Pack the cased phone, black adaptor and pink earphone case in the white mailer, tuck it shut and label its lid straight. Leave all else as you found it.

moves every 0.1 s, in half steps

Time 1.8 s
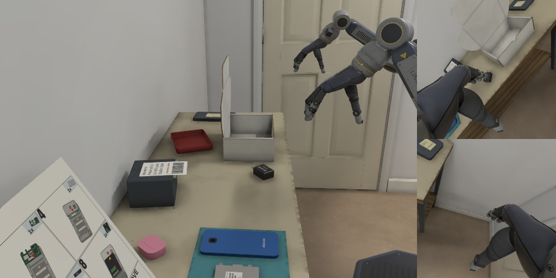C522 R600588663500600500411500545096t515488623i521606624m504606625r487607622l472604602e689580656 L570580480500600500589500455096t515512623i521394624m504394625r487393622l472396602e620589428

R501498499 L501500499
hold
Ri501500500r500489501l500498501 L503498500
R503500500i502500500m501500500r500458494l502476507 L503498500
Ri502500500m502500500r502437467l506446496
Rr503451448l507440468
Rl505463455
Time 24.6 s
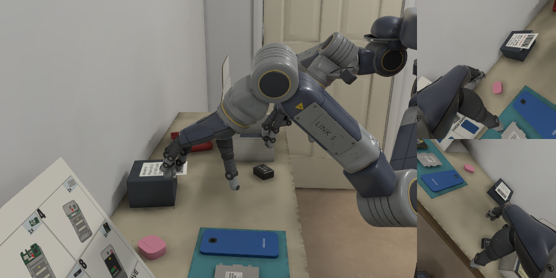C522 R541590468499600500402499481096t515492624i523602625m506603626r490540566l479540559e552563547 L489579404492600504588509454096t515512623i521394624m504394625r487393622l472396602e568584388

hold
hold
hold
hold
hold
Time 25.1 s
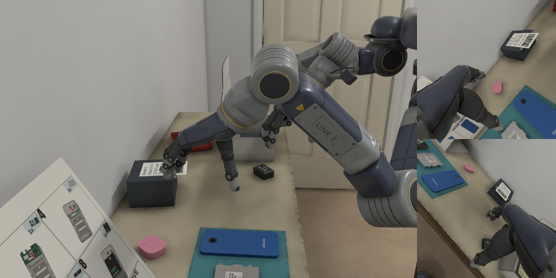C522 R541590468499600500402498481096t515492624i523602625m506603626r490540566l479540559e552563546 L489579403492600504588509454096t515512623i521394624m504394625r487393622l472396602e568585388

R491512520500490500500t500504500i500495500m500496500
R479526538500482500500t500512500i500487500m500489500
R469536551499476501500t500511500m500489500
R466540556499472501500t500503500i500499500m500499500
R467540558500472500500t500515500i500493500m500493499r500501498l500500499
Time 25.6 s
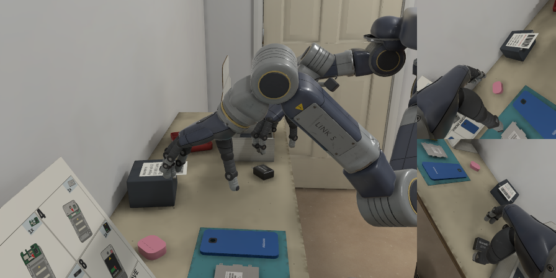C522 R533598479498600499408498461075t515502625i523592626m506594626r490540566l479540559e555570563 L488579404492600504588509454096t515512623i521394624m504394625r487393622l472396602e568585388

R469538554500474500500t500504500i500497500m500498500r500501500l500499500e532530578 L503498500
R473532547499478501500t500512500i500493500m500493500r500500498l500500499
R479526538499482501500t500494500i500503500m501500500r500500501l500500501
R489514523500488500500m500501500l500500501
Rm500502500
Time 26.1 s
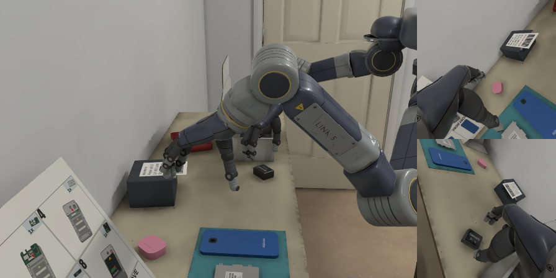C522 R527605489498600499416498446068t515506625i523589626m506589625r490541566l479539560e562577578 L489579403492600504588509454096t515512623i521394624m504394625r487393622l472396602e568585388

hold
hold
R503522500500504500500
R503546500
R503554500
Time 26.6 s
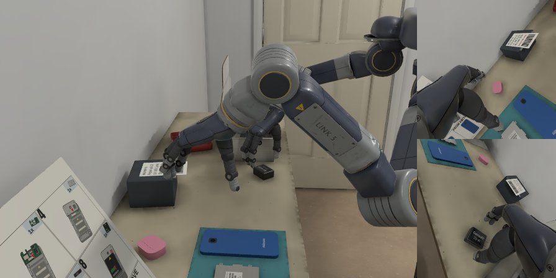C522 R527612488499600499415498448070t515504625i523589626m506590625r490541566l479539560e563580578 L489579403492600504588509454096t515512623i521394624m504394625r487393622l472396602e568585388

R501550501499502501500e513524504
R501542501
R504530501
R504514501500500500500
hold
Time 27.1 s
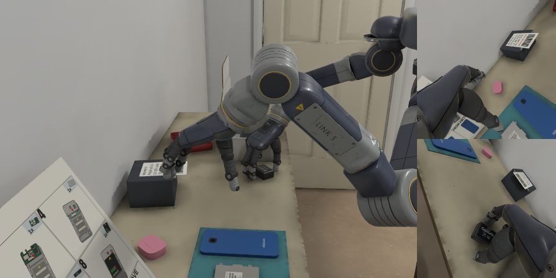C522 R527620488498600499414498449070t515504625i523589626m506590625r490541566l479539560e566585579 L489579403492600504588509454096t515512623i521394624m504394625r487393622l472396602e568584388

R501500501
hold
hold
Rt500500499
hold
R500500503
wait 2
Rt500500501
hold
Rt500510500i500492500m500492500
Rt500511500i500489500m500488500
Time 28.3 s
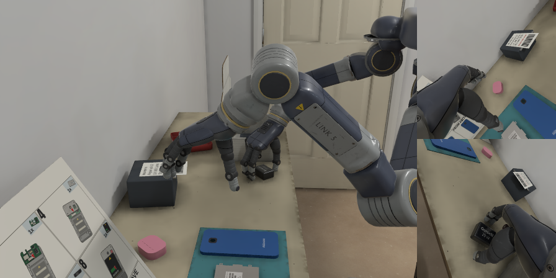C522 R527620488499600499414498449067t515505625i523587626m506588625r490541566l479539560e566585579 L489579403492600504588509454096t515512623i521394624m504394625r487393622l472396602e568584388

Rt500511500i500489500m500488500
Rt500511500i500488500m500488500
Rt500510500i500488500m500488500
Rt500510500i500488500m500489500
Rt500511500i500494500m500494500
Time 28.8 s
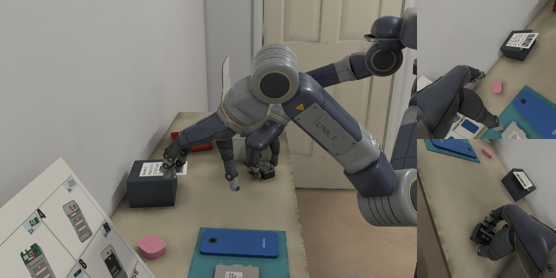C522 R527620488499600499414498449035t515518625i524569626m506568626r490541566l479539560e566585579 L489579403492600504588509454096t515512623i521394624m504394625r487393622l472396602e568584388

Rt500504499i500498499m500499499
Rt501512497i499495498m500496497r500500498l500500498
Rt501519495i499491497m500492496r500500497l501500497
Rt502521495m499491497
Rt502522495i499489497m499490497r500500497l501501497
R503484500r500500497
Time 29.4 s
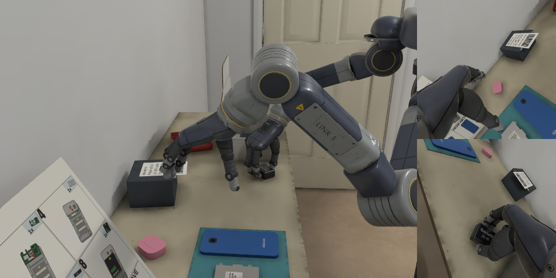C522 R527620488499600499414498449033t515520624i524568625m506568625r490541563l479539556e566585579 L489579403492600504588509454096t515512623i521394624m504394625r487393622l472396602e568584388

R503454500l500500498
R503430508500502503500r500500497l500500498e486464503
R504424524501506504500e490458513
R507422544501510507500r500501497l500501498e500462525
R507420561503514508500e507462535
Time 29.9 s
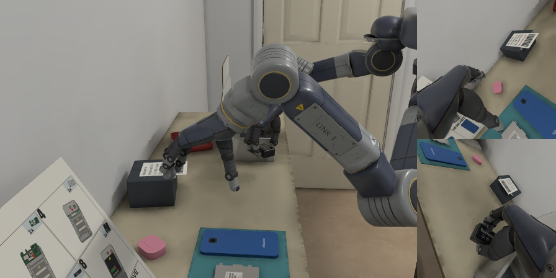C522 R527603493495600500412496452033t515520624i524568625m506567625r491541558l479540553e564576581 L489579403492600504588509454096t515512623i521394624m504394625r487393622l472396602e568584388

R504428578501512504500e521468550
R504442592499504499500r499501498l500501498e541484564
R502458602499498496500e556500571
R501474606497496494500e568510571
R501486609499498493500
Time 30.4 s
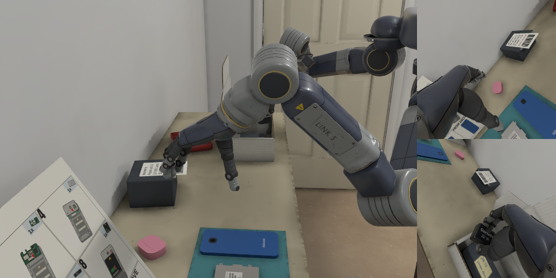C522 R528590518495600499411495455033t515520624i524568625m506567625r490542556l478542551e576573598 L489579403492600504588509454096t515512623i521394624m504394625r487393622l472396602e568585388

R501492609500504494500
R501498609500508497500
R501504606500508500500e573522537
R502512591500508500500e564520527
R501526566501506499500e549524516
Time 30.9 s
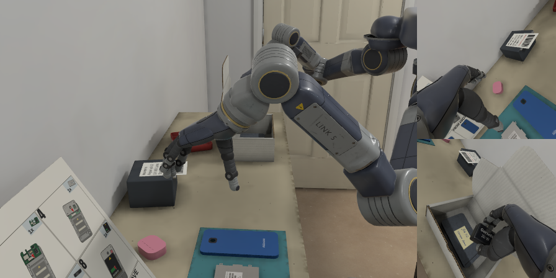C522 R527590546498600498408497461033t515520624i524568625m506567625r490542556l478542551e596579610 L489579403492600504588509454096t515512623i521394624m504394625r487393622l472396602e568584388

R500528540
R501514516
R503502503
hold
hold
hold
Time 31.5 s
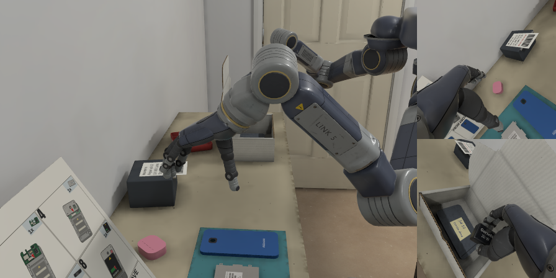C522 R527594552498600499408498462033t515520624i524568625m506567625r490542556l478542551e600582611 L489579403492600504588509454096t515512623i521394624m504394625r487393622l472396602e568584388

R503532500
R501564499
R501578499
R503576500e533544487
R504566501e530534490
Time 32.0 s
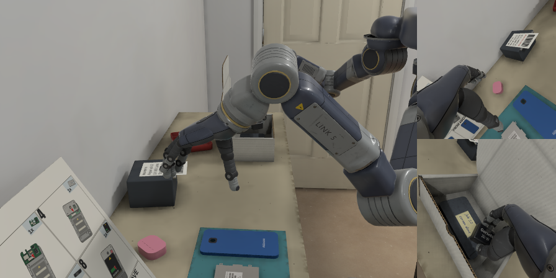C522 R527610551498600499408498462033t515520624i524568625m506567625r490542556l478542551e606592608 L488579403492600504588509454096t515512623i521394624m504394625r487393622l472396602e568584388

R503550500
R501526501
R501506501
hold
hold
hold
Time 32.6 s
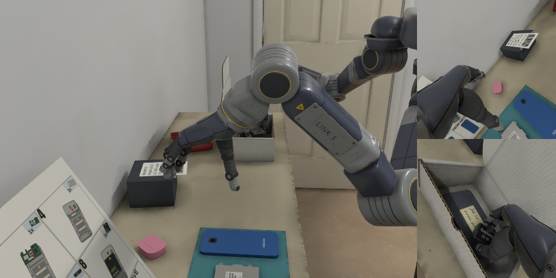C522 R527616551498600499408498462032t516520624i524568625m506567625r490542556l478542551e609596607 L489579403492600504588509454096t515512623i521394624m504394625r487393622l472396602e568584388

Li501500500r500508501l500501501
Li502500500m501500500r500538496l502520507
Li502500500m502500500r502562471l505552498
Rt500521495r500501500 Lr502552450l507562471
Lr503524452l505539452
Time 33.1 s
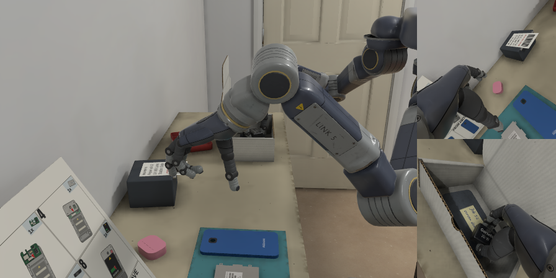C522 R527616551498600499408498462032t515520624i524568625m506567625r490542556l478542551e609596607 L489579403492600504588509454096t515512623i523394624m506394625r489456593l477450598e568584388

Ll502512463
Ll500499484
Lr500500498l501500497
Rt500511498i499494499m500495499 L494506503499502501500t500495501i500507501m500505500l500499498
Rt501500500i500499500m500499500 L480520508496508501500
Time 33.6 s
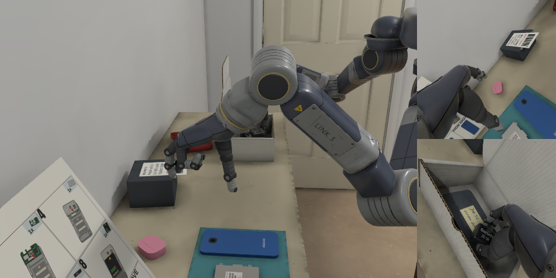C522 R527616551498600499408498462033t515520624i524568625m506568626r490543556l478542551e609596607 L487580404492600504588509453096t515509624i523399625m506397625r490460566l479461561e568585388

R501498501t500498500i500501500m500501500 L467532513492514503500t500495501m500505500
R501496501t500498500i500503500m500503500 L458538514490516504500t500496501m500501500
R501480501t500497500i500504500m500504500 L455542514490516504500t500491502i500504501m500503501r500500498l501500499
R503450500t500493500i500510500m500510500r500499502l500499501 L455544517490518504500t500497500i500501500m500501500r500500499
R501428499t500486500i500517500m500517500r500497503l501498505 L455544517489518506500t500495501i500503501m500504500r500500499l500500499
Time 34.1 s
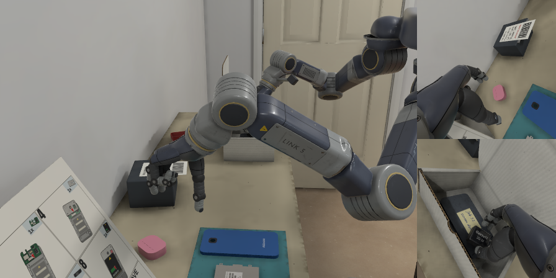C522 R527609552498600499408498462049t515513624i524576626m506576626r490542557l478541551e607593608 L475592407489599496579506439084t515501625i523404626m506401626r490460565l479461559e563585393

R501422499t500490500m500515500r500498506l500499504 L455546514489518506500t500492501i500504501m500505500r500500497l500500497
R507424504496502501500t500495500r500499504l501498504e479456515 L456544513489518506500t500504499i501498500m501500500r500500501l500500501
R513426513490508501500l500499504e496466516 L458540514491516506500l500500501
R523422523483514503500r500500502l501499504e511476514 L463534514491514506500m500498500
R530412530477518506500r500500502e524484516 L470528510493512504500i500499499
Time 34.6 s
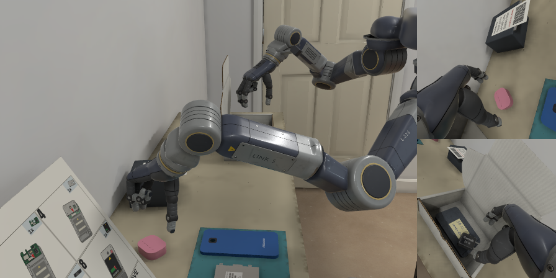C522 R530588554496599490405493469068t515505624i524588626m506588626r490540563l479539558e604583612 L462603410484598489568503427088t515505624i524402626m506402626r490460566l478461559e557583399

R531408537475520506500r500500502e524486513 L482518507494508503500
R524410541475522506500r500500502e524484513 L493508504
R511416545472522506500r500500502e520482511
R498422552472522503500r500500502
R483428559470522501500
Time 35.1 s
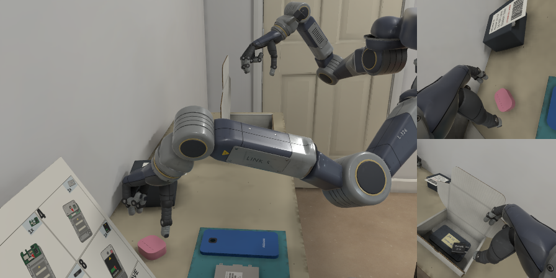C522 R533564566487593467402483493068t515505625i524588626m506588626r490540566l479539559e610579615 L461605411483598488567502425088t515505624i524402625m506402626r490460566l478461559e556583401

R467432566472520500500
R456442566472520500500
R446454565472520500500
R438474556472520500500e476490496
R433496544473522501500e479502493
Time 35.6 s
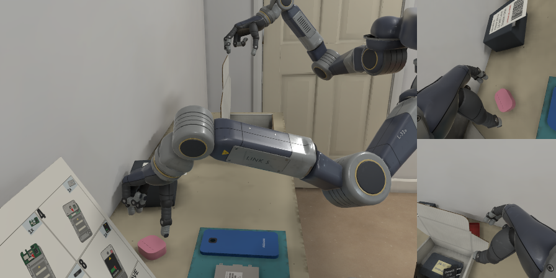C522 R518552582479581446402485516068t515505625i524588626m506588626r490540566l479539559e605574615 L460605411483598488567502425088t515505624i524402625m506402626r490460566l478461559e556582401

R431518529473522501500e480518489
R429534519473522501500
R429546508472524503500
R428558501472524503500
R429566494472522503500
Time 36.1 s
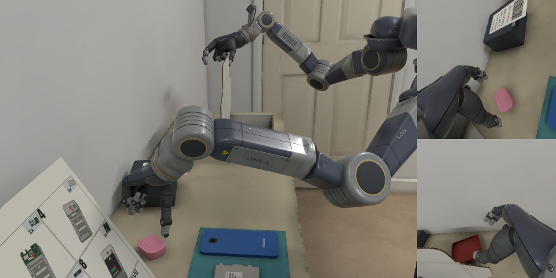C522 R497563586465564432408492539068t515505625i524588626m506588626r490540566l479539559e599583610 L460605411483598488567502425088t515505624i524402625m506402626r490460566l478461559e556583401

R431570490473522501500
R435572486476520501500
R444566483479518504500e487540470
R462548487486514503500e493528479
R486522494493508501500
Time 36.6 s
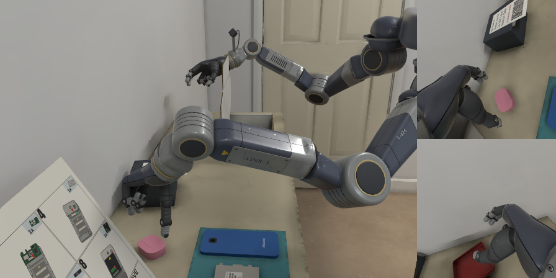C522 R482579582454550427415500553068t515505625i524588626m506588626r490540566l479539559e596594602 L460605411483598488567502425088t515505624i524402625m506402626r490460566l478461559e556583401

hold
R503498500
hold
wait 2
R501496499
hold
